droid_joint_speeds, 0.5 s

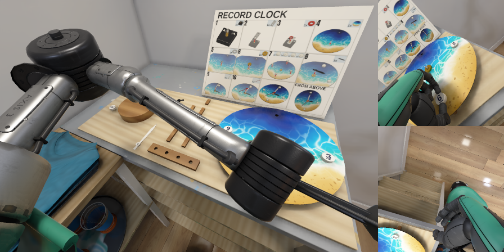R joints 127 124 -94 132 -66 91 -51, 338 -346 117, 40 82 -40, -17 -36 -92, 14, tips 15 32 125, 21 62 126, 4 62 126, -12 61 122, -28 64 109. L joints 113 26 -97 136 56 -87 100, 376 -32 36, 0 0 -100, -98 22 0, 10, tips 17 -29 107, 18 -64 108, 7 -45 64, -10 -42 58, -22 -41 53. Torso joints 150. Base. Head 23 32. Camera 191 34 369, 62 33 -71, 38 -92 -10

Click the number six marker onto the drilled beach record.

[0.00, 0.00, 0.00, 0.00, 0.00, 0.00, 0.00, 0.85, 0.000, 0.000, 0.000, 0.000, 0.000, 0.000, 0.000, 0.000, 0.000, 0.000, 0.000, 0.000, 0.000, 0.000, 0.000, -0.02, -0.01, -0.03, 0.00, -0.04, 0.01, 0.01, 0.93, 0.000, 0.000, 0.000, 0.000, 0.000, 0.000, 0.000, 0.000, 0.000, 0.000, 0.000, 0.000, 0.000, 0.000, 0.000, 0.000, 0.000, 0.000, 0.000, 0.00, 0.00]
